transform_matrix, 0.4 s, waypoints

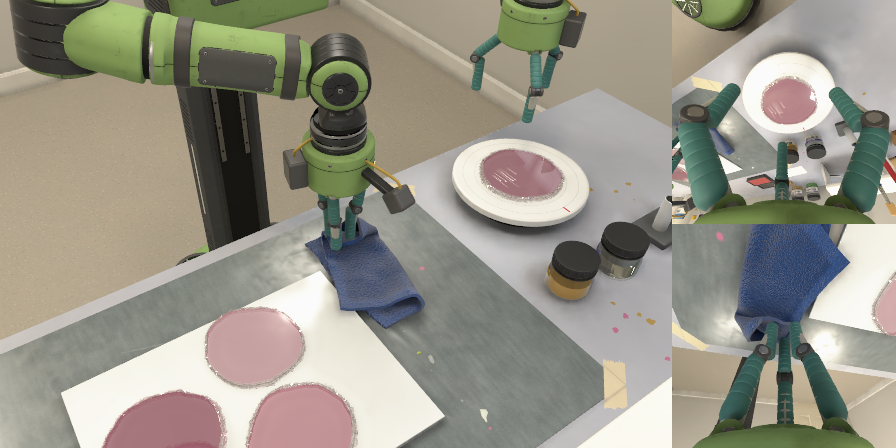R 511 -99 901, 0 0 -100, 71 -71 0, 17. L 488 216 982, 0 0 -100, 0 100 0, 102. Camera 997 -416 1451, -62 40 -68, 54 84 0
right matrix: 0.706 0.708 -0.001 0.511 0.708 -0.706 0.002 -0.099 0.001 -0.002 -1.000 0.901; gripper: 0.017
left matrix: -1.000 0.000 0.000 0.488 0.000 1.000 0.000 0.216 0.000 0.000 -1.000 0.982; gripper: 0.102

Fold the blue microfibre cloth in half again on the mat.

right matrix: 0.707 0.708 -0.002 0.511 0.708 -0.707 0.002 -0.099 0.001 -0.003 -1.000 0.904; gripper: 0.034
